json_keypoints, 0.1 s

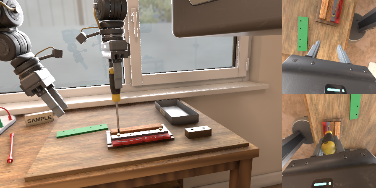R 498 69 946, 0 0 -100, 98 -18 0, 33. L 560 221 885, -18 -45 -88, -93 36 0, 56. Camera -40 326 1048, 82 -52 -23, -54 -84 -5
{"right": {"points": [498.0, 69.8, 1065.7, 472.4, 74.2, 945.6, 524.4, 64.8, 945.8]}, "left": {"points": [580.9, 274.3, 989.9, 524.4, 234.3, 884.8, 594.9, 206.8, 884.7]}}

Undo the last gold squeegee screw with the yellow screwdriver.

{"right": {"points": [495.7, 71.0, 1065.5, 486.8, 76.0, 945.5, 504.9, 65.1, 945.6]}, "left": {"points": [580.7, 274.3, 989.9, 524.2, 234.3, 884.8, 594.7, 206.8, 884.6]}}
